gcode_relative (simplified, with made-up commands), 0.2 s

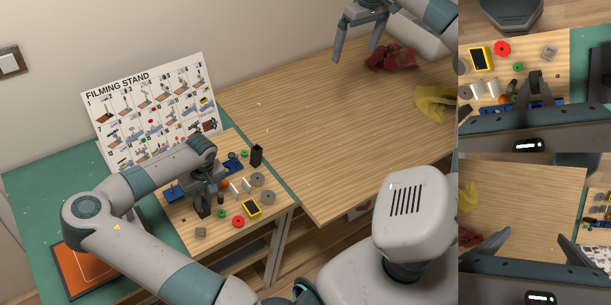R 682 -400 348, 0 0 -100, 0 100 0, 128. L 555 175 50, 0 0 -100, -9 100 0, 23. Camera -92 431 1123, 57 -30 -76, -44 -90 2

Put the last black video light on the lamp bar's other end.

T2 G91 G1 X0.3 Y0.3 Z4.9 A0.0 B0.0 C0.0 S0.0
